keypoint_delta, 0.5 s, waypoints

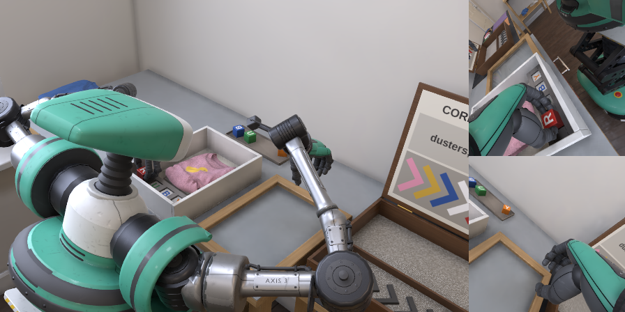R 180 710 975, 5 100 7, 61 -9 79, 34, tips 15 22 125, 21 71 125, 4 71 125, -13 71 121, -28 74 109. L -234 803 1110, -9 99 9, -71 -12 69, 26, tips 15 -24 124, 24 -64 125, 6 -64 126, -10 -43 56, -22 -42 51. Base. Camera 873, 1 56 83, 100 -2 0

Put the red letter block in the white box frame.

R500500500503499504497500496t500500500i500500500m500500501r500500500l500500500 L500501500495498505505500495t500504500i500496500m500496500r500500500l500500500 B500500500
